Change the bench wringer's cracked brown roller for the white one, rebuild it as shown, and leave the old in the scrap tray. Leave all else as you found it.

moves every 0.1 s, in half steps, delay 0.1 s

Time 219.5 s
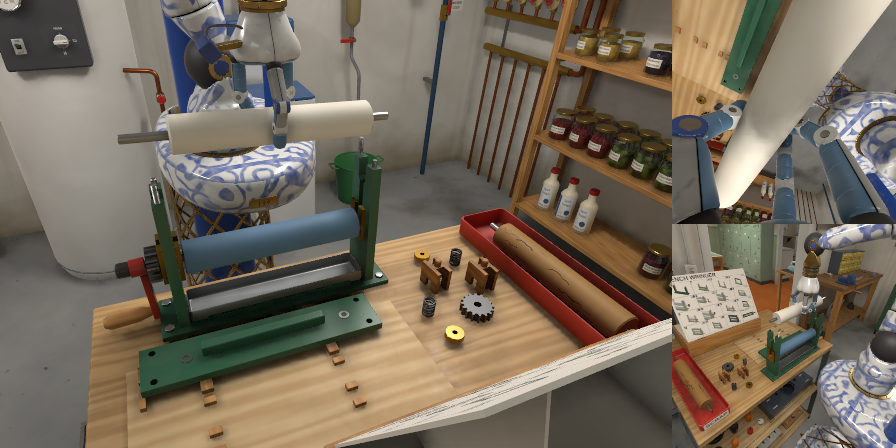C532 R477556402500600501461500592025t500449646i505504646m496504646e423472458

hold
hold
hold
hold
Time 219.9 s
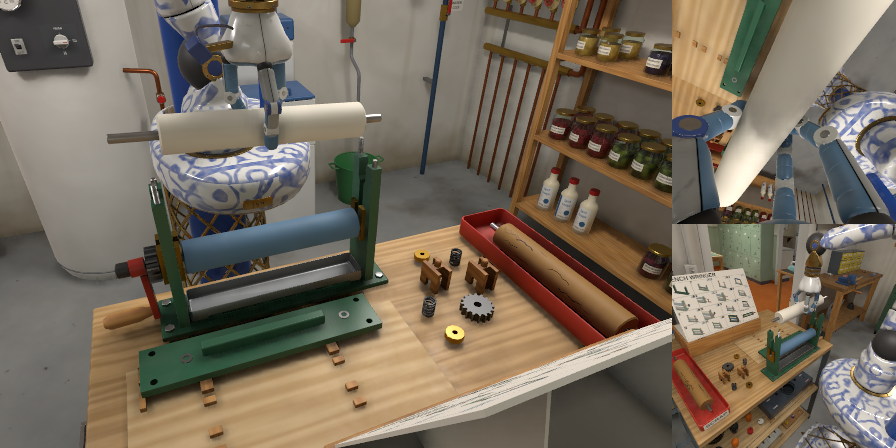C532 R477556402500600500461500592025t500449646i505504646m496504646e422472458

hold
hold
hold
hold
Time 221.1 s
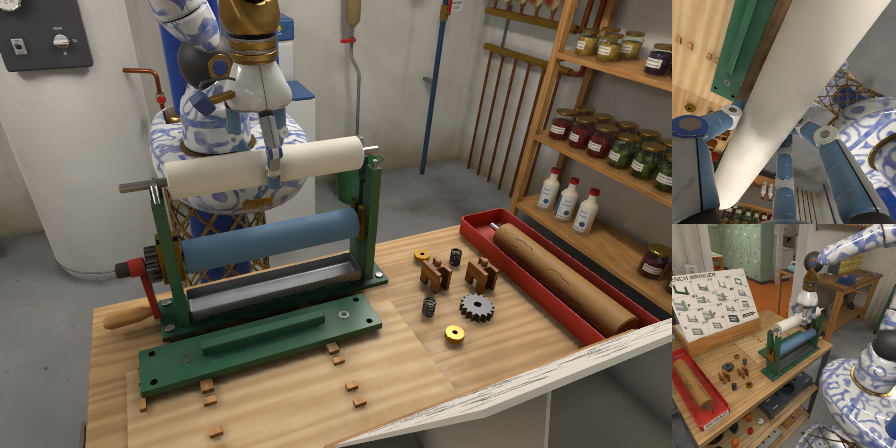C532 R477573401502600502461499592025t500449646i505504646m496504646e420476450

R498542500
R500524500
hold
R500496502
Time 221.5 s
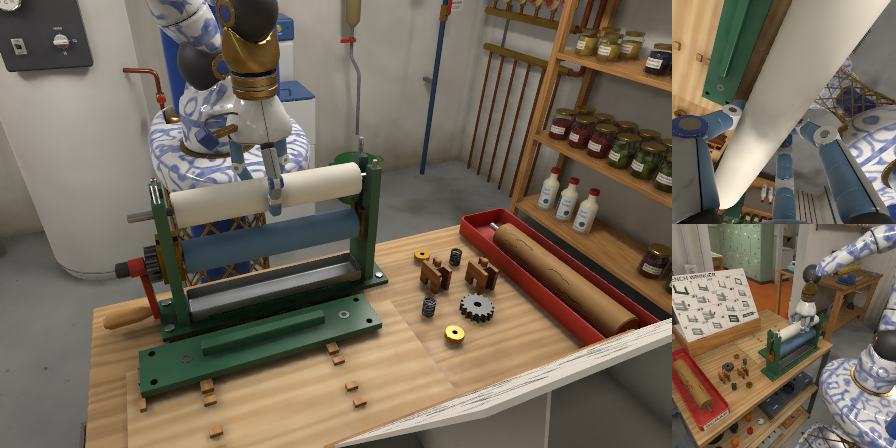C532 R477582401503600502461499592025t500449646i505504646m496504646e420478444

hold
hold
hold
hold
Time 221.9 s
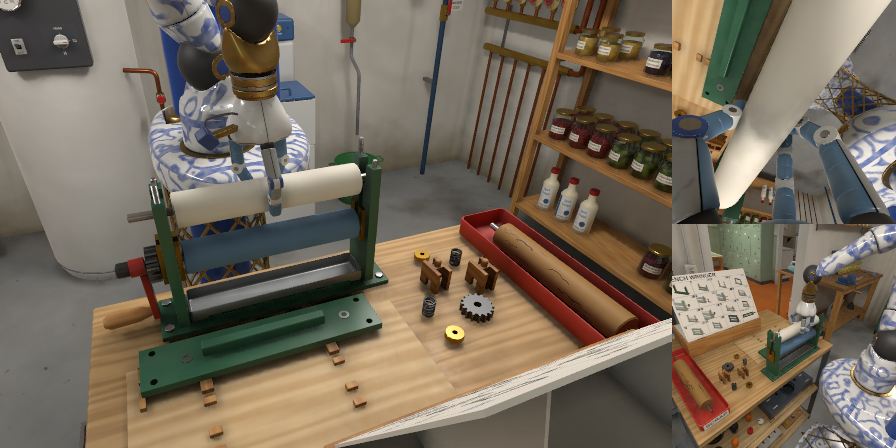C532 R477582401503600501461500592025t500449646i505504646m496504646e420478444

R500498500
R500502500
R500508500
R502514500
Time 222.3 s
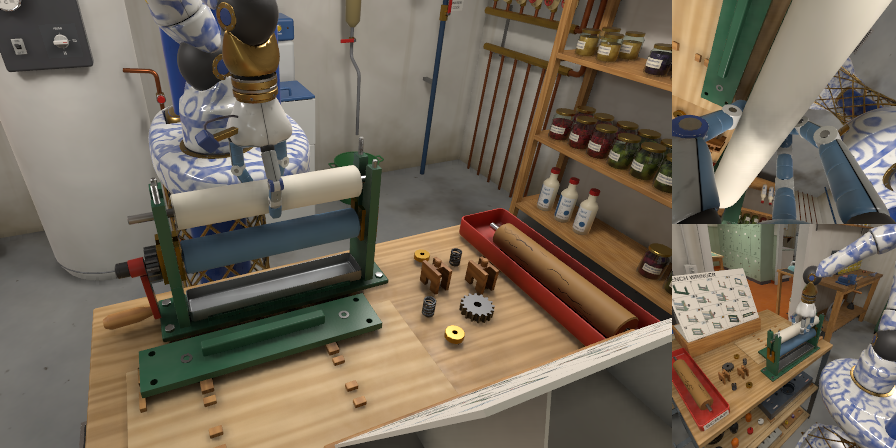C532 R477583401503600501461500592025t500449646i505504646m496504646e421478444

R500516500
R500516500
R500514500
R500512500
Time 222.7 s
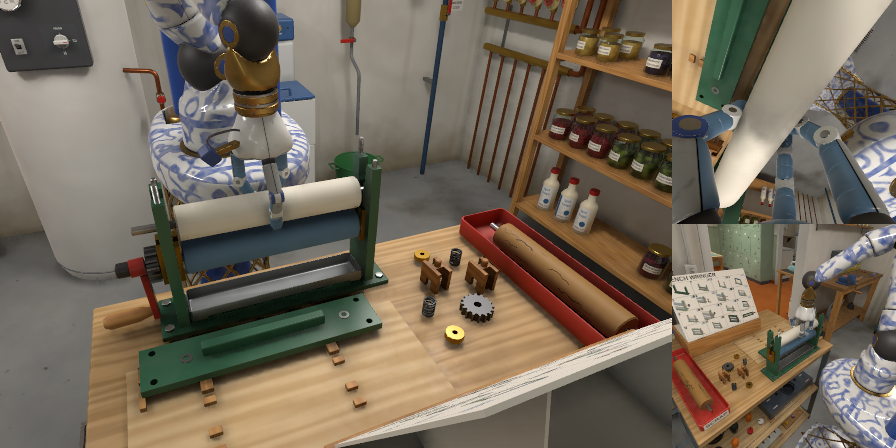C532 R477588401503600502461500592025t500449646i505504646m496504646e421480440

R500508500
R500504500
hold
hold
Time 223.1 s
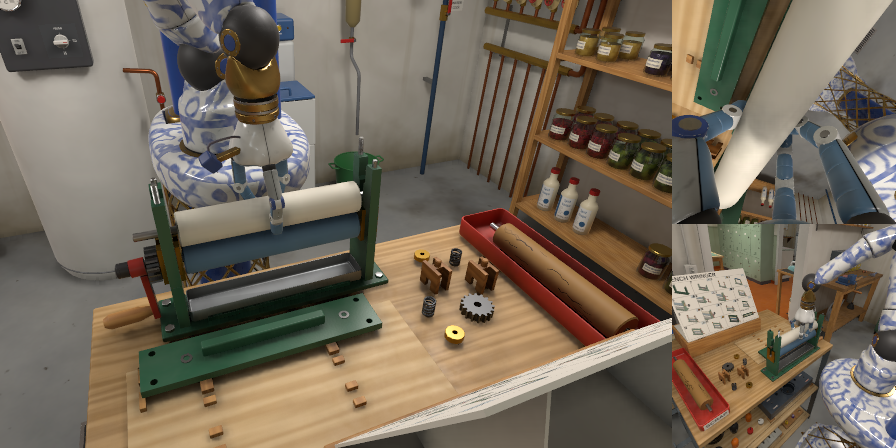C532 R477590401503600501461500592025t500450646i505504646m496504646e421480439

R500500502
R500506502502500500500t500518498i472483475m529482474
Rt500479499i504501501m496501501
R500504500t500474497
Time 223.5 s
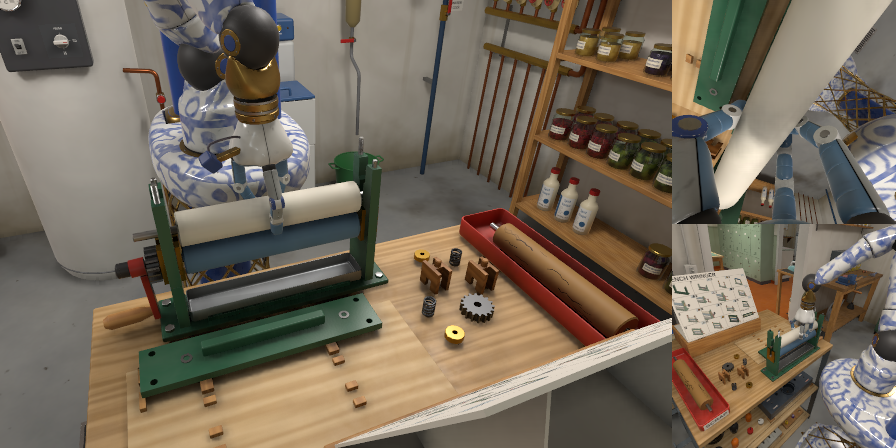C532 R477590401503600501461500592028t500446646i505503646m495503646e421480439

Rt500472495
Rt500490499
Rt500506503
Rt500512504
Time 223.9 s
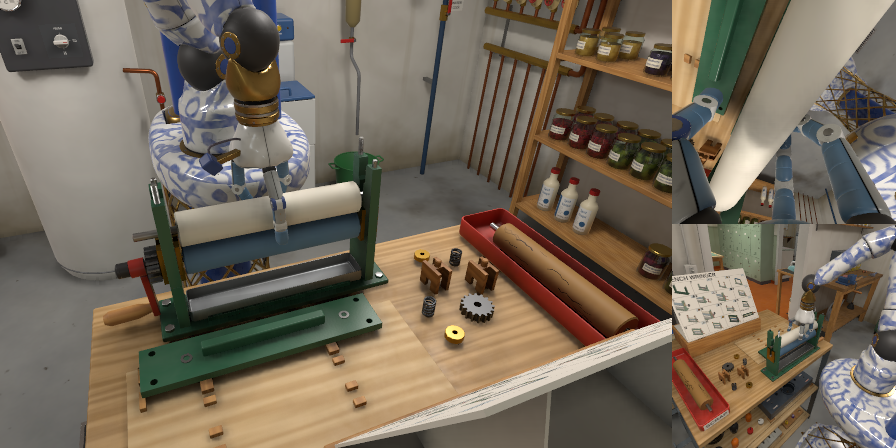C532 R477591401503600502461500592048t500422643i508504647m492505647e421480438

hold
hold
hold
hold
R499498504
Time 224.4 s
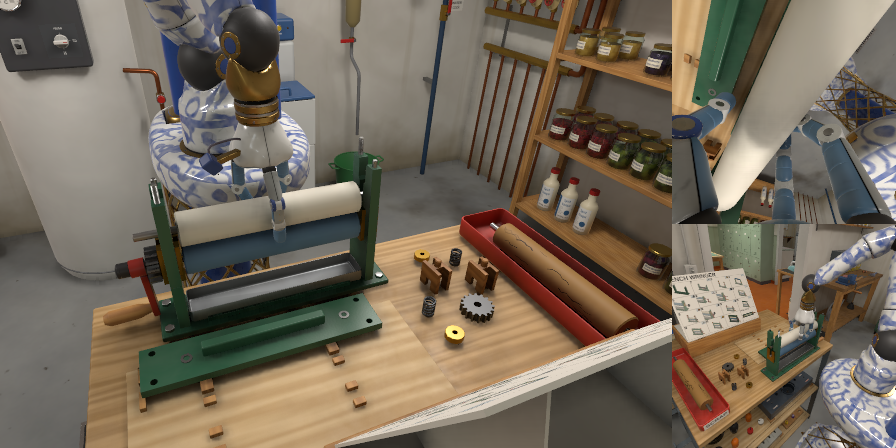C532 R477591401503600502461500592041t500433646i509504647m492505647e421480438

R496492507
R496472507
R499454506
R499442504
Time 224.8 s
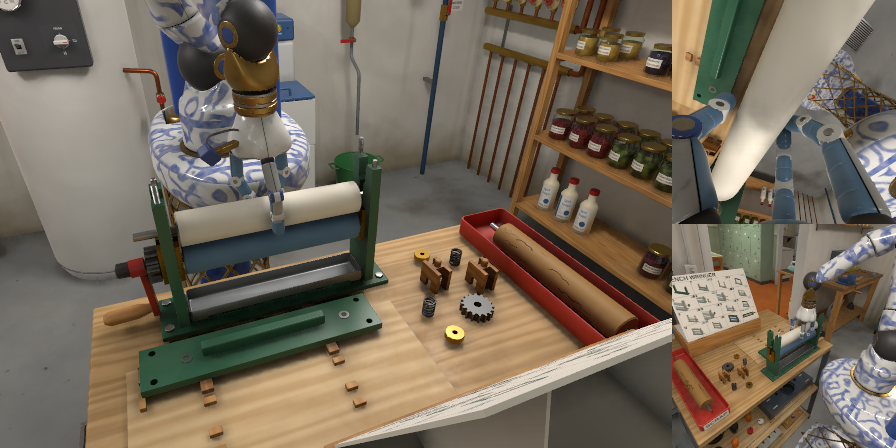C532 R477586402503600501461500592041t500433646i509504647m492505647e421479441

R500434502
R500426500502508500500
R504420499502516500500
R520416501502532500500e529480542
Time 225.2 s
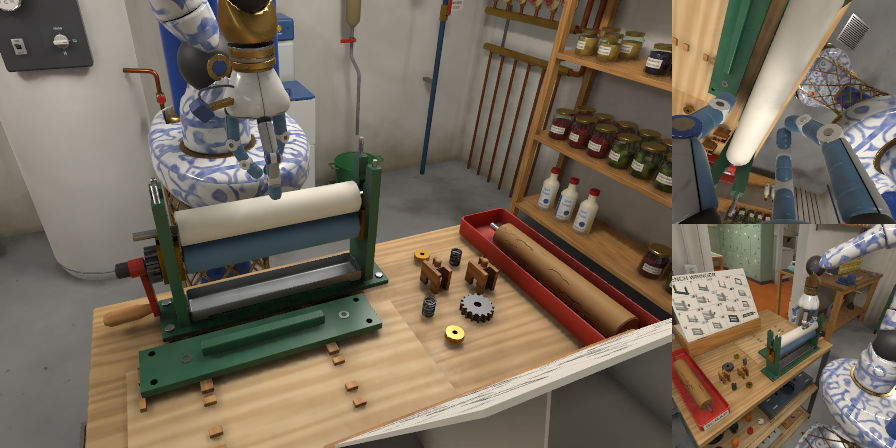C532 R477571403503600501465500594041t500433646i509504647m492505647e420475451

R543422500501544502500e554480538
R574452502501546502500e571486511
R597482501502544500500e559500471
R605494499500544500500e543512441
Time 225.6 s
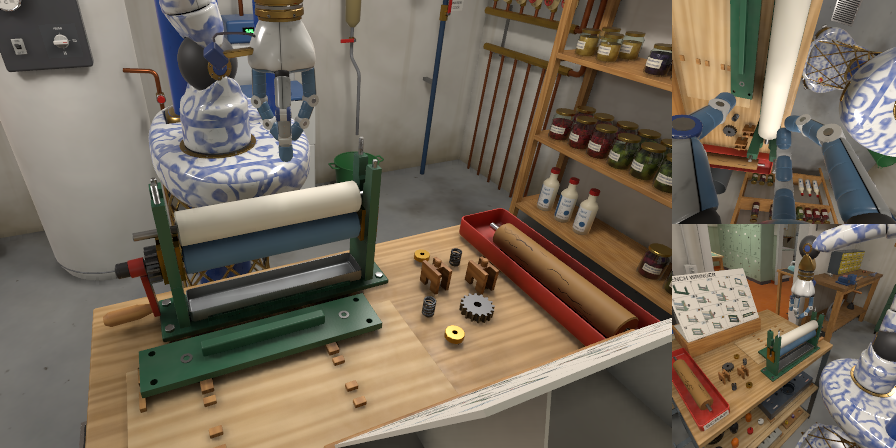C532 R489558403502600501495499600041t500433646i509504647m492505647e430471458

R607500500500544502500
R611500503500544500500
R613500503498544500500
R611500503498542500500
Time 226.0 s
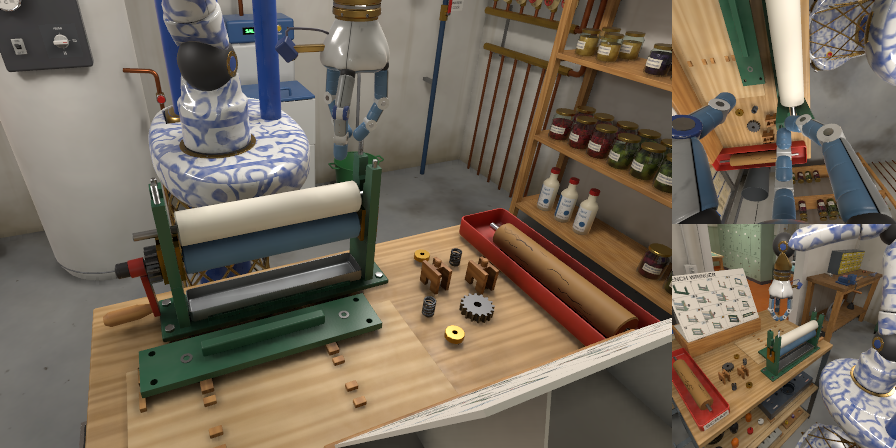C532 R512558404501600501528498596041t500433646i509504647m492505647e441475443

R611500503498542500500
R611502501498544500500
R609506502498546500500
R597532501499550498500
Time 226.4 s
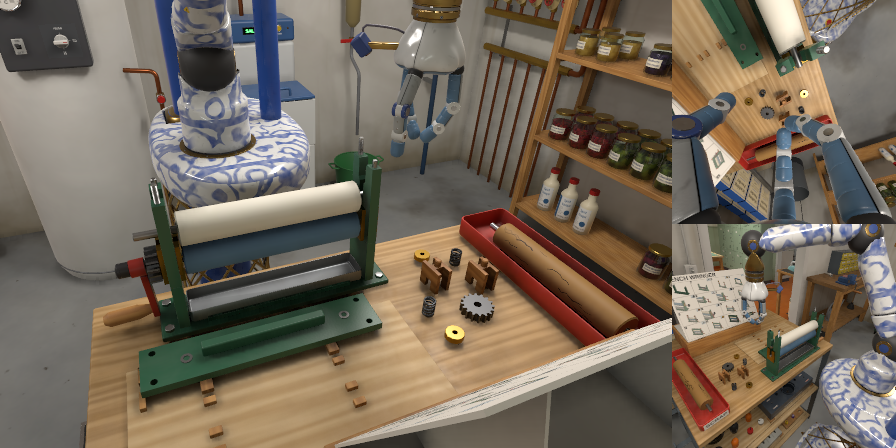C532 R536559405500600501558499582041t500433646i509505647m492505647e458483433

R578560501499554498500
R548584499498552500500
R519600498496548499500
R502608499497538497500
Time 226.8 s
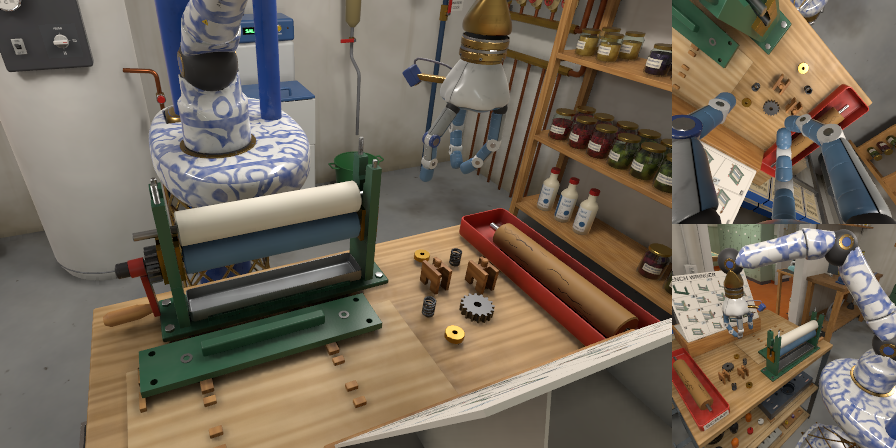C532 R550573405499600501584501554041t500433646i509505647m492505647e474493428

R498608500499526498500
R498604500
R499594498e514536475
R498566500
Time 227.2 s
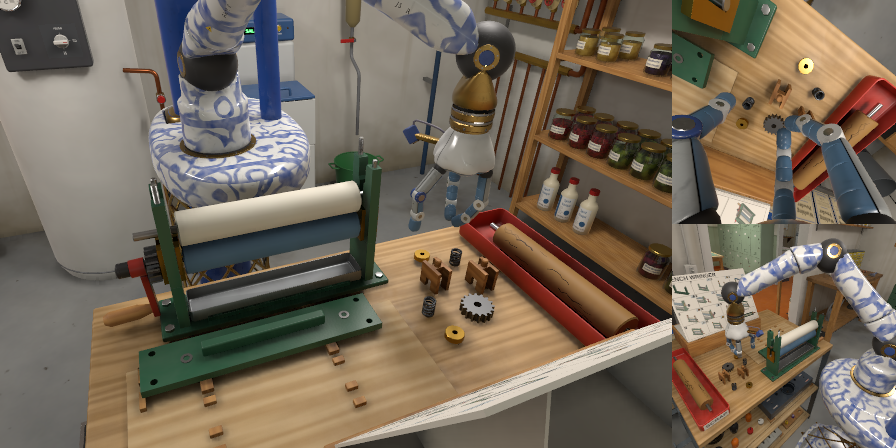C532 R550596405499600500592501539041t500433646i509505647m492505647e479499425

R498536500
R498514501
R500504500500502500500
R500500500
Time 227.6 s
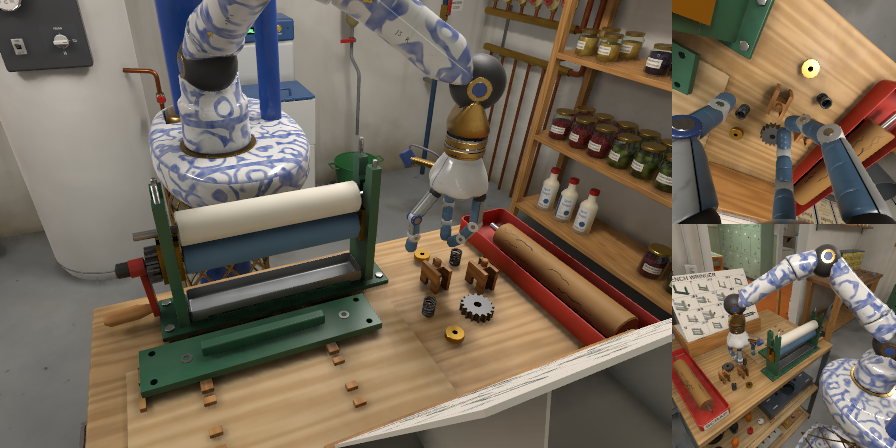C532 R550604405500600500592500539041t500433646i509504647m492505647e480503422

hold
hold
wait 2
R498498500
hold
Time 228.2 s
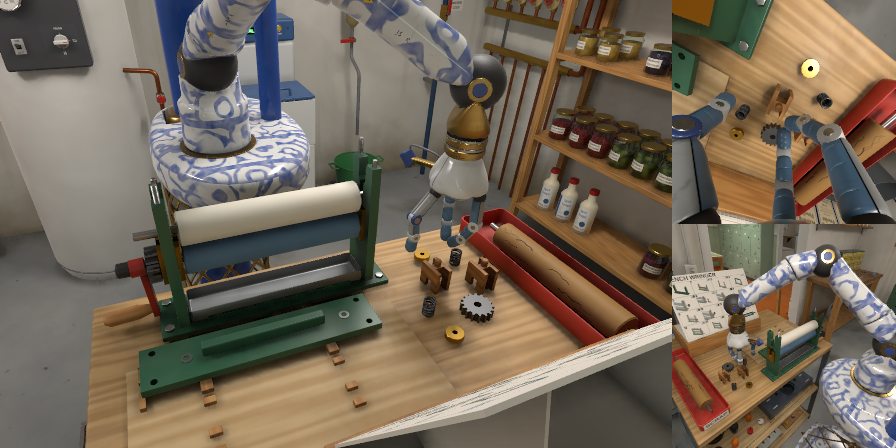C532 R550604405500600500592500539041t500433646i509504647m492505647e480503422

hold
hold
Rt500524501
Rt500528501
Rt500522500
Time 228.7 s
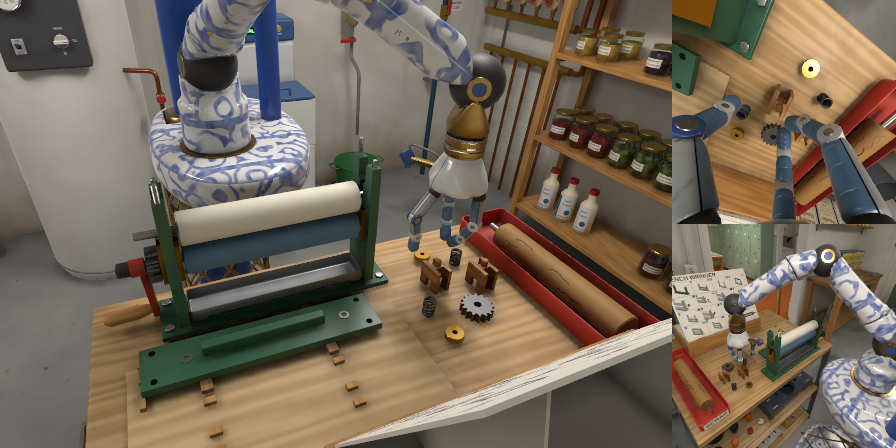C532 R550604405500600500592500539033t500446648i509505647m492505647e480503422

hold
Rt500502499
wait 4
R500506500500496498500
R502516500501492496500
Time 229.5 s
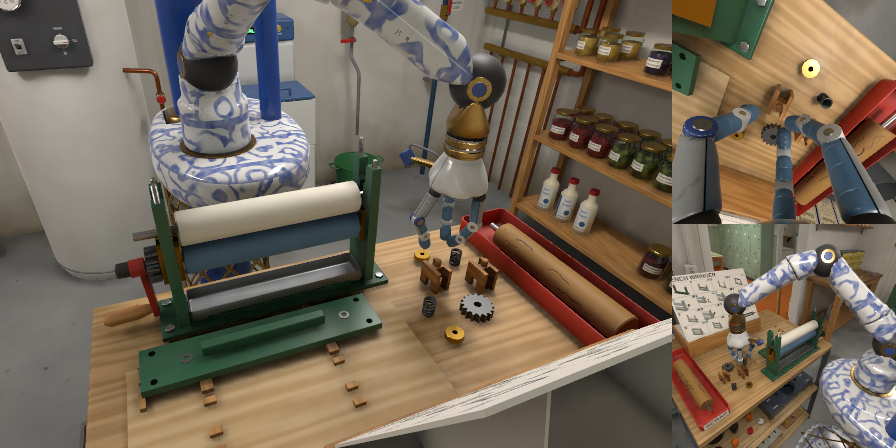C532 R550604405500600500592500539023t500460646i509505647m492505647e480503422

R504530501501490494500
R504540501501488494500
R502542500501490496500
R500536500
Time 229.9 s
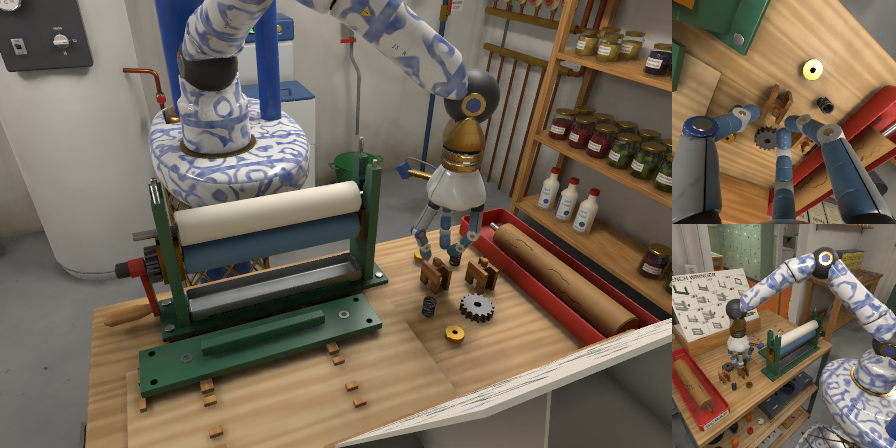C532 R551610406503600501589497545023t500460646i509505647m492505647e480505420

R496522501
R496508499
hold
Ri500501500m499500499
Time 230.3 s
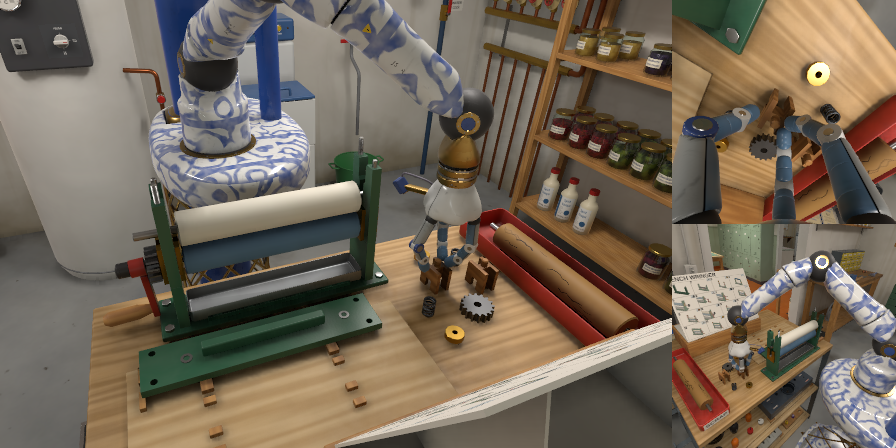C532 R551615406504600502588496547023t500460646i508505647m492505646e481508419

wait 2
Rt500502500i498499500m502499500
Rt500505500i496497500m503498501
hold
Rt500505500i497498500m504498500
R498502500t500505500
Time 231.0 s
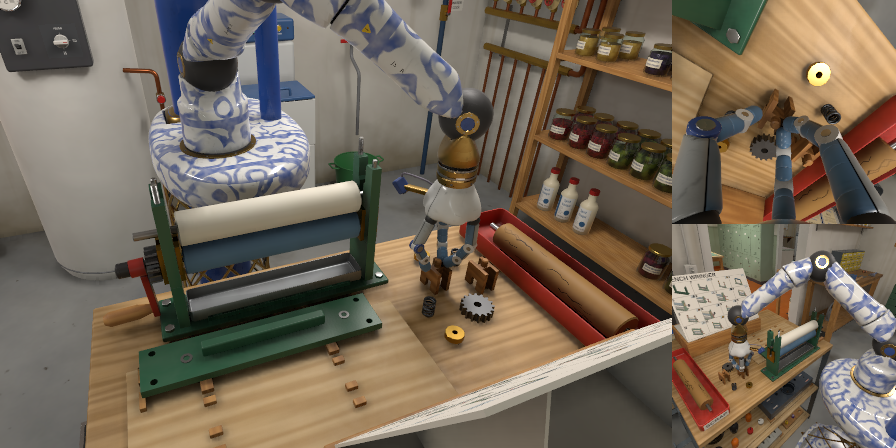C532 R551615406504600502588496547017t500465646i506503647m493503647e481508419

Rt500505500
Rt500505500
Rt500505500
Rt500505500m503499499
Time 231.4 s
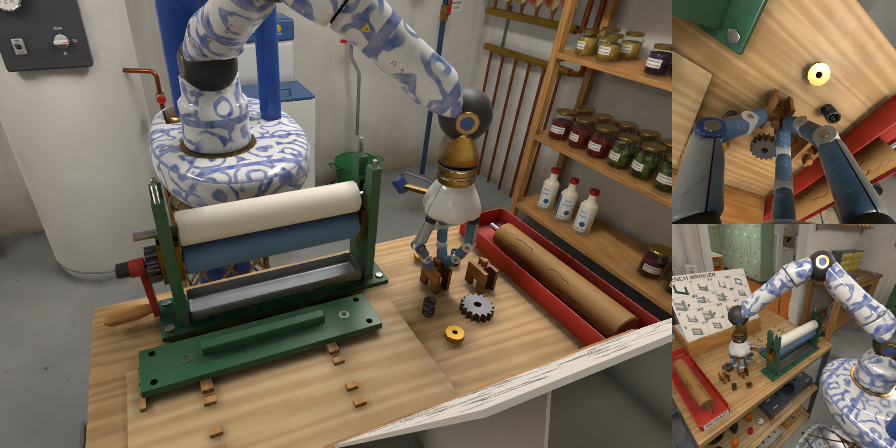C532 R550615406504600501588496547013t500470646i506503647m493503648e481507419

Rt500505500
Rt500505500
Rt500505500
Rt500506497i490495494m510495494
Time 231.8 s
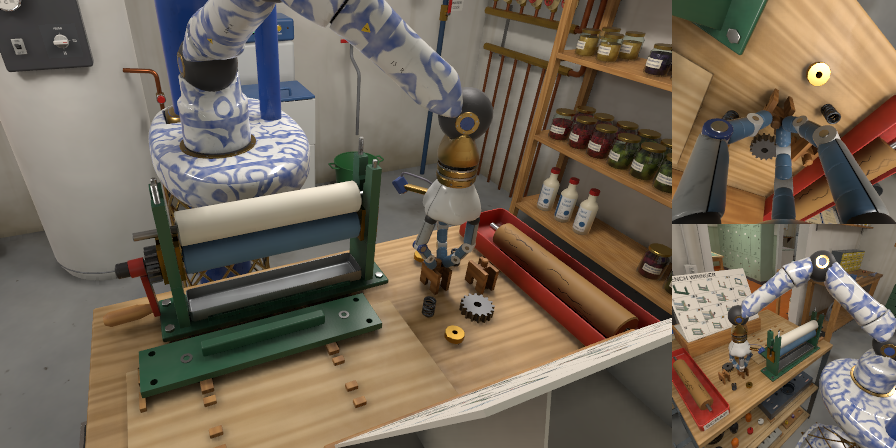C532 R550615406504600501588496547009t500477647i506503647m494503648e481507419

Rt500520489i473485478m527485478
Rt500531480i462479459m539479459
Rt500533478i460479453m540478453
Ri461479454
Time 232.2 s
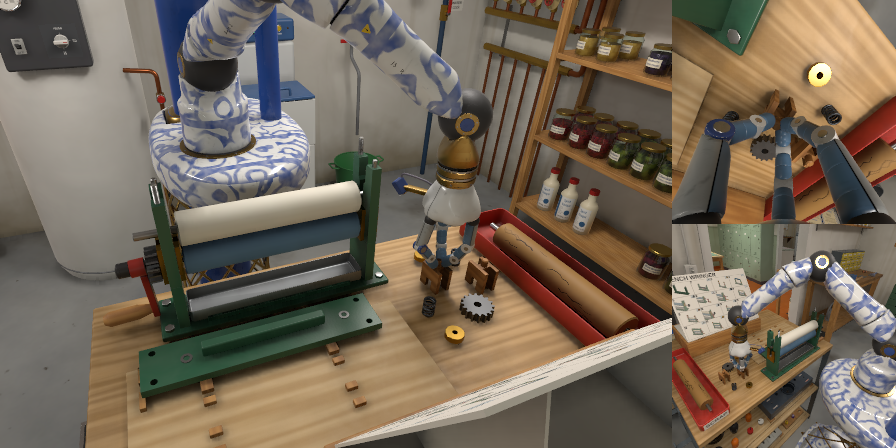C532 R550615406504600501588496547003t500480645i504501646m496501646e481508419

hold
hold
R500490500
R500478500
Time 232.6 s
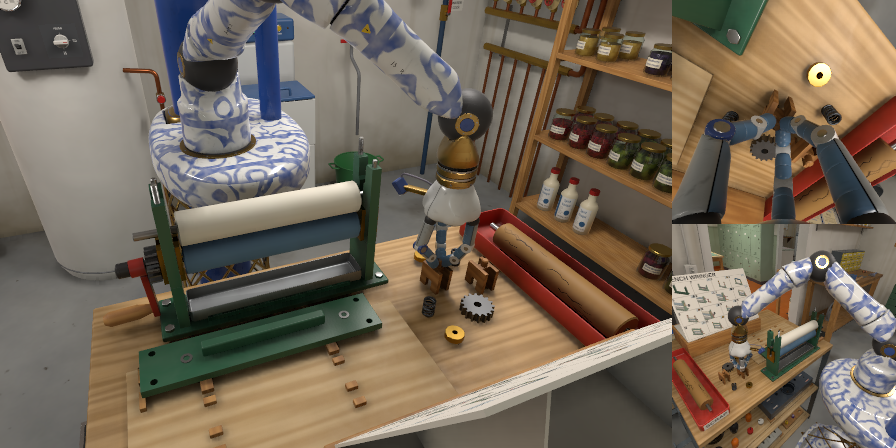C532 R550615406504600501588496547003t500481644i505500646m496501646e481508419

R500452500
R500428500
R500408500
R500396500
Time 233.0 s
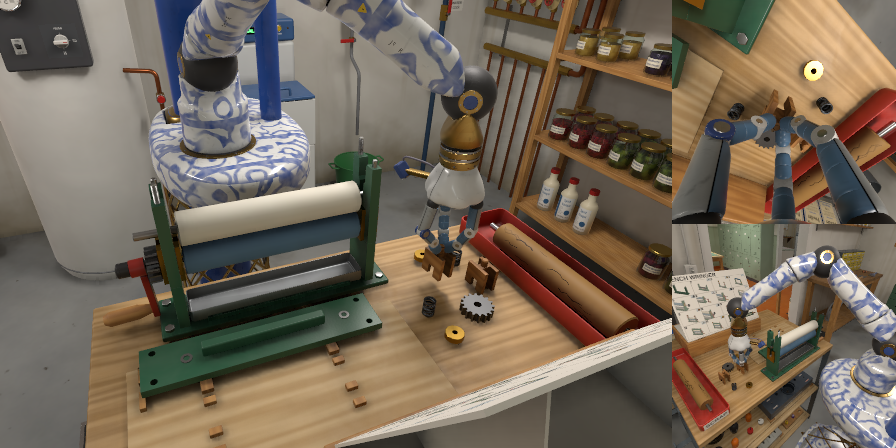C532 R550603405504600501588496547003t500481644i505500646m496501646e477500422

R500392500
R500392500502502500500
R500392502e481474518
R500392502
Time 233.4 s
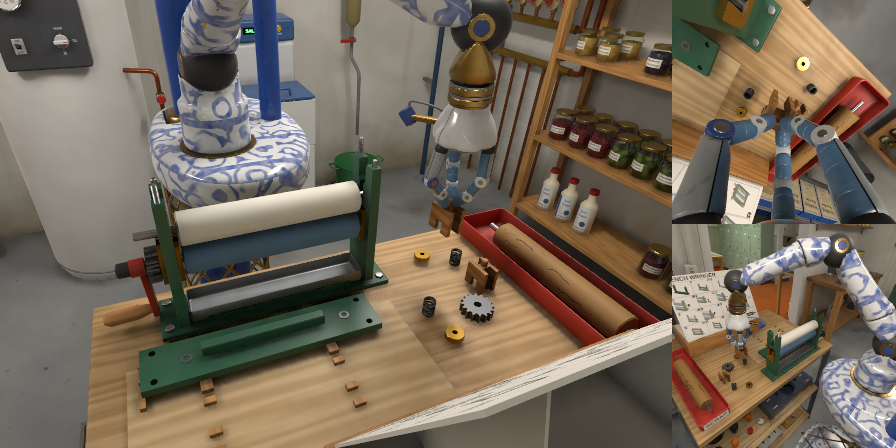C532 R550579405504600501589496546003t500481644i505500646m496501646e472493428

R496392499502502500500
R488396499
R465406493500502500500
R437422487
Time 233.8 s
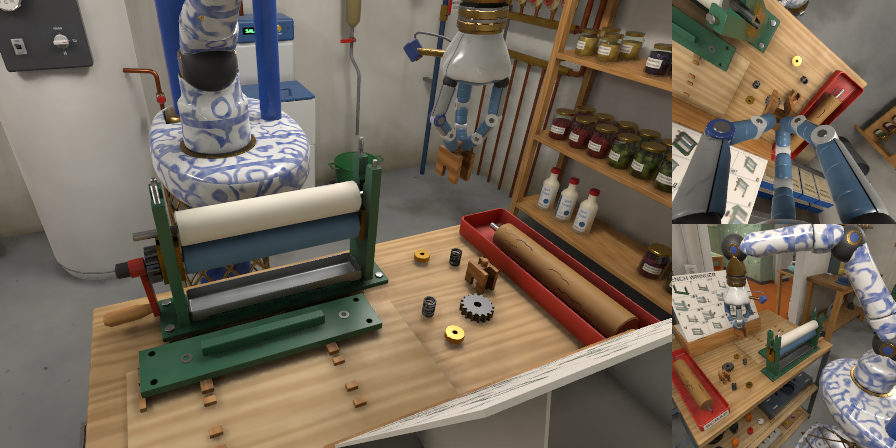C532 R548556405505600502589495545003t500481644i505500646m496501646e467487433

R414450483502502499500
R400476481
R394492480502502500500
R392498480502502500500
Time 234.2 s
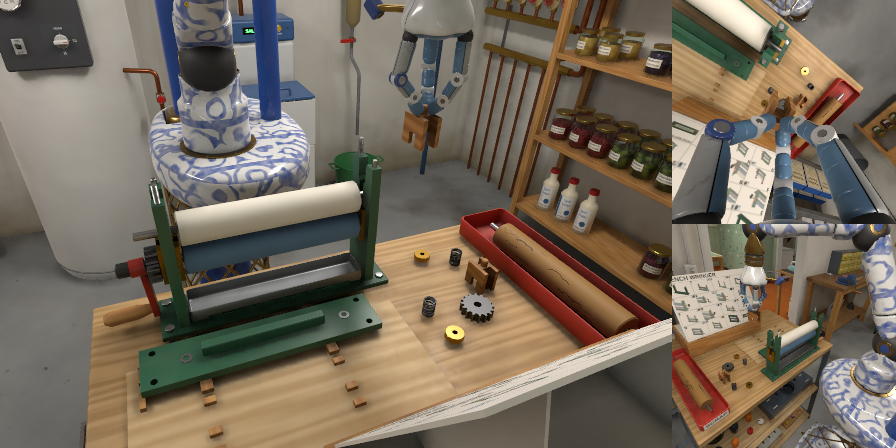C532 R529547401506600502589494544003t500481644i505500646m496501646e453478441

R392500478502502500500
R392500478
R392500479501502502500
R394500480502504500500
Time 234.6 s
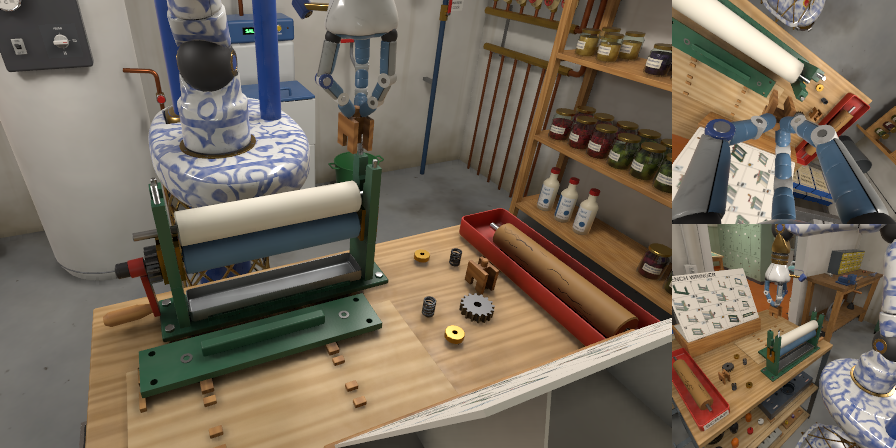C532 R509547397507600502590493543003t500481644i505500646m496501646e445473449

R394498480
R392498479
R394500480
R394500480500502500500
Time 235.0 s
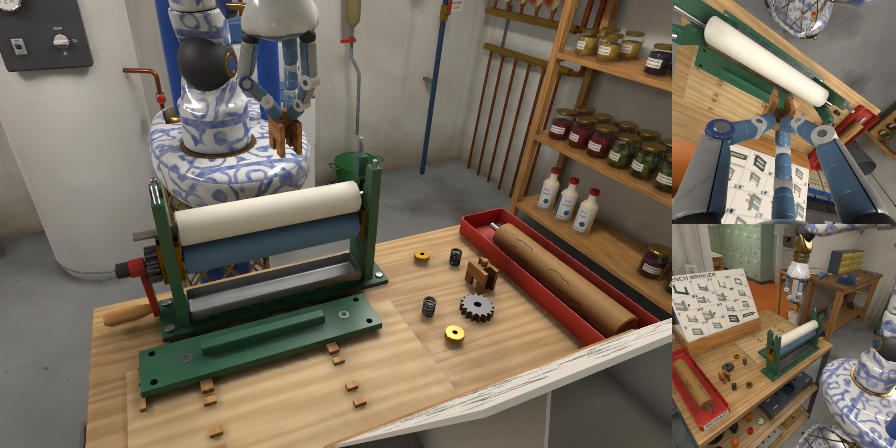C532 R486547392507600503591492542003t500481644i505500646m496501646e441470460

R394500480
R394500480502502500500
R394498480501502502500
R398502479500502502500
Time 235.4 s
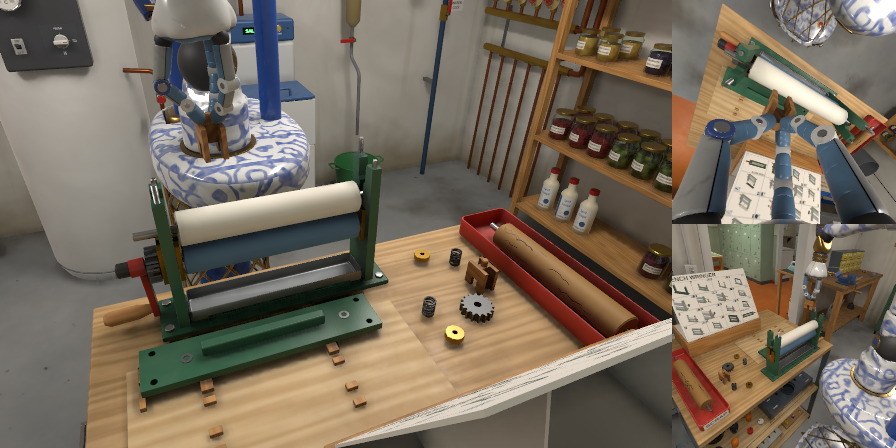C532 R462547387508600503591491540003t500481644i505500646m496501646e439470463

R425522486500502500500
R455540491e477504484
R479538495
R494524499
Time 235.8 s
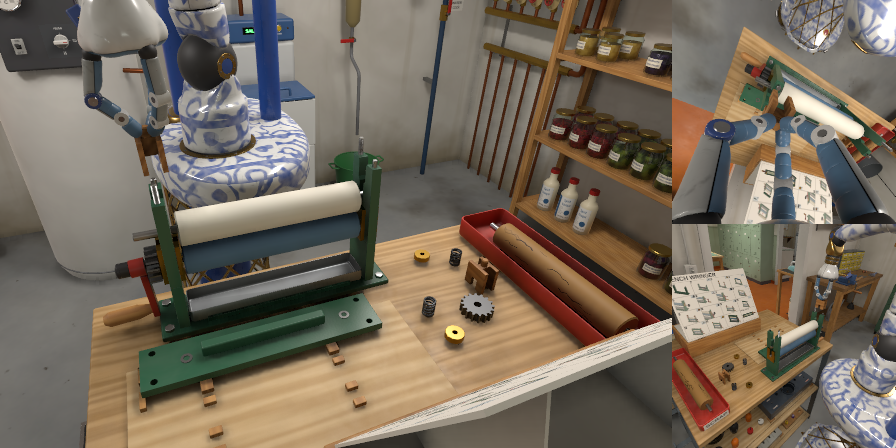C532 R445552383509600503591491539003t500481644i505500646m496501646e434470460

R502512500
hold
hold
hold
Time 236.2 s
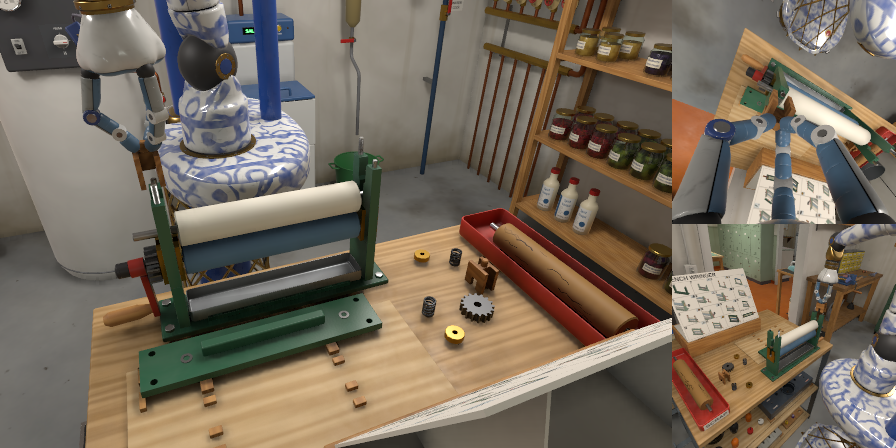C532 R445555383508600503592491539003t500481644i505500646m496501646e434471460

hold
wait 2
R502500499500504502500
R505504495500506502500
R508512494500506502500
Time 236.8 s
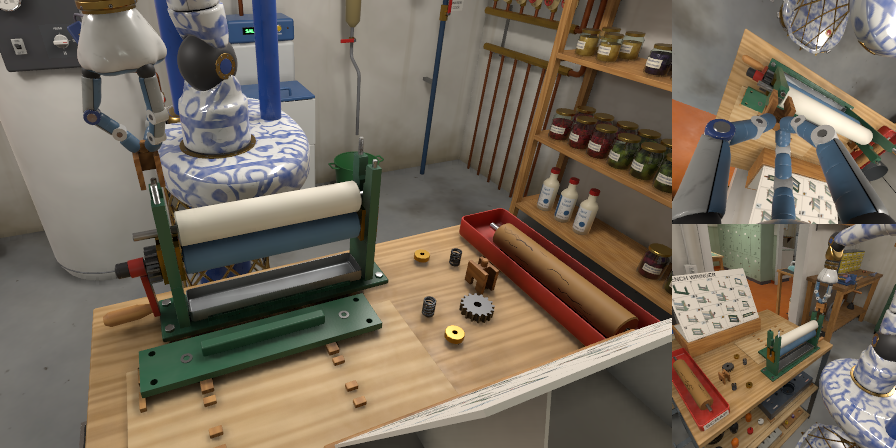C532 R445555383507600503592492538003t500481644i505500646m496501646e434471460

R506518493500506502500
R503520495
R500518498
R500514500
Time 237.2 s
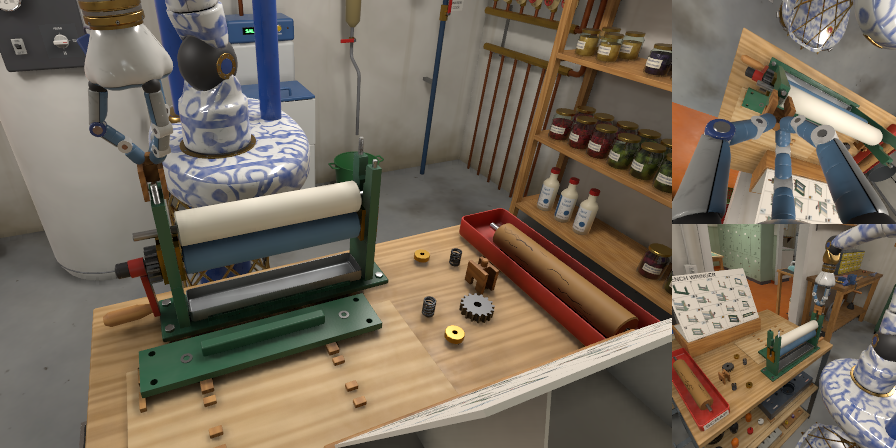C532 R446559382507600503594493535003t500481644i505500646m496501646e433471457

R500508500498500500500
hold
hold
R500506500
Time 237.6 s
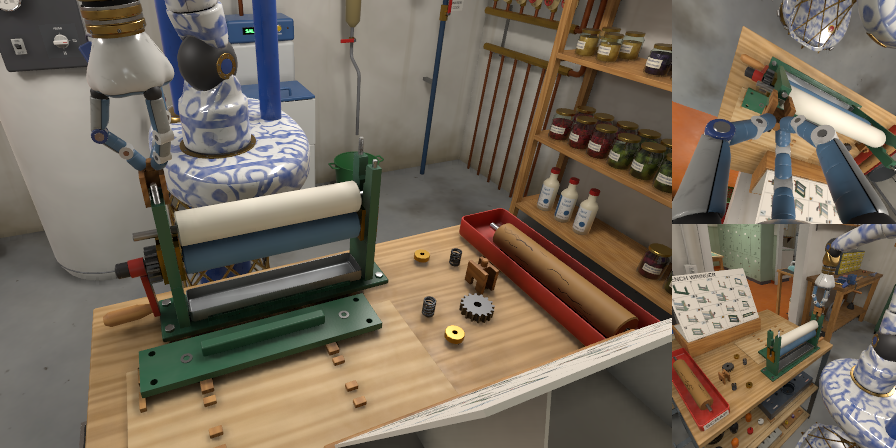C532 R446560382507600502594493535003t500481644i505500646m496501646e433471457

R500516500
R500530500
R500540500
R500548500
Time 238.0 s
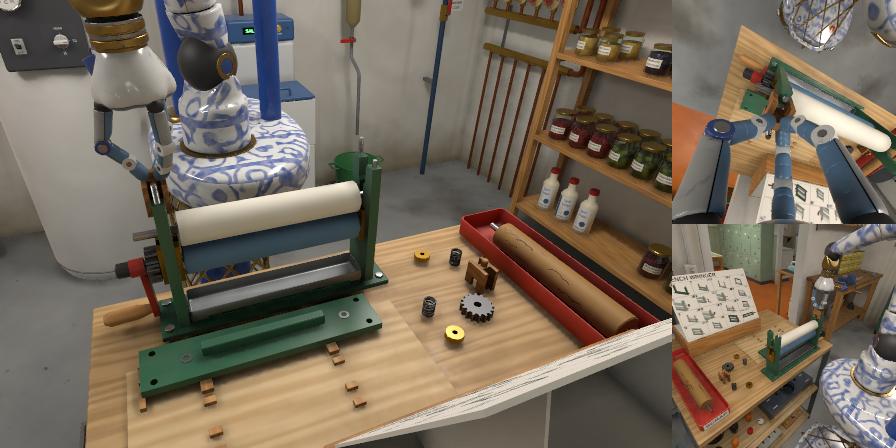C532 R446566382507600502594493535003t500481644i505500646m496501646e432472455

R500548500
R500544500
R500536500
R500532502
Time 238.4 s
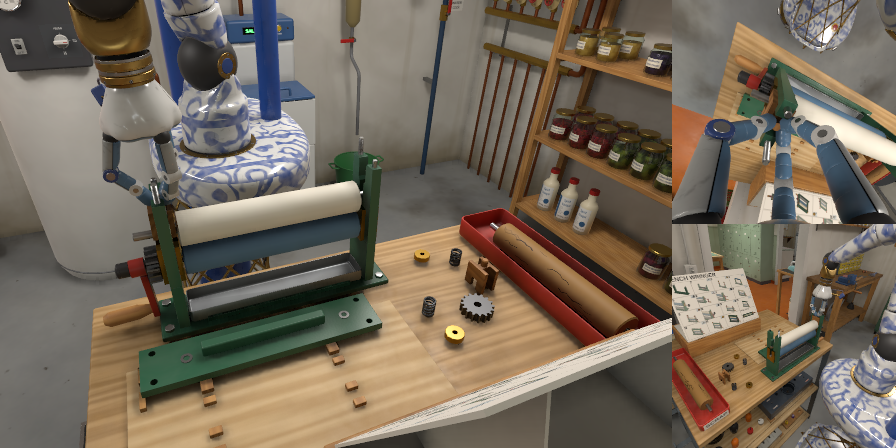C532 R446574382507600501594493535002t500481644i505500646m496501646e430473452

R500520500
hold
hold
Rt500498498i488496492m512494491
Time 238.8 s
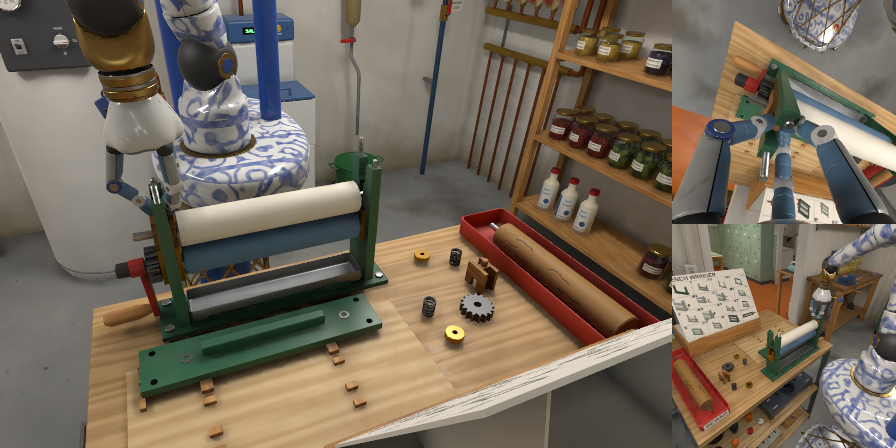C532 R446577382507600502594493535002t500481644i505500646m496501646e429474450

Rt500481499i504505501m496504501
R498504500t500482498
Rt500479498
Rt500491502
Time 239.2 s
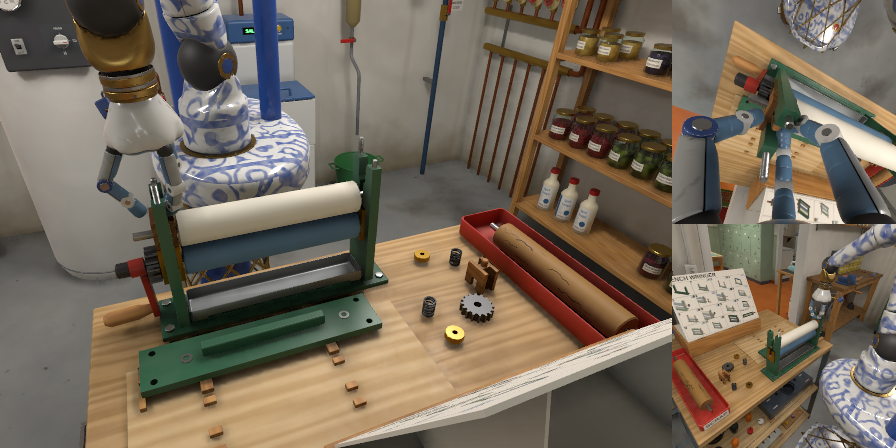C532 R446577382507600502594493535018t500464643i507503645m493504646e429474450

Rt500499503
Rt500503504
Rt500503502
hold
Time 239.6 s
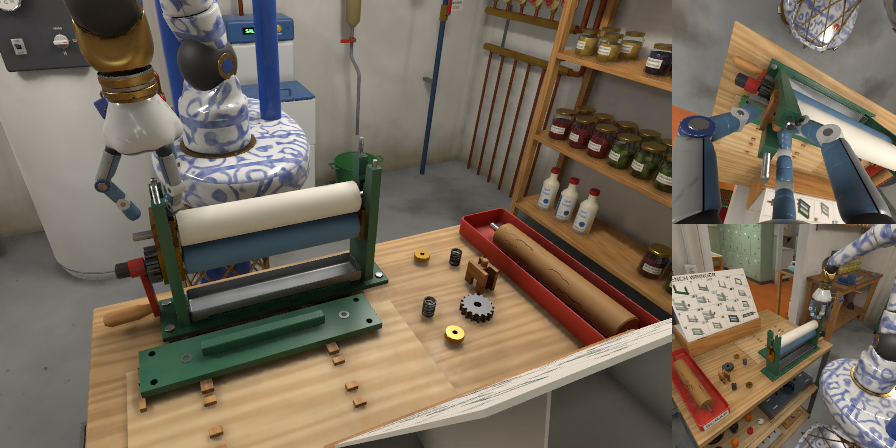C532 R446577382507600502594493535021t500460646i507503645m493505646e429474450

hold
hold
R502496500
R502486500
R502466500
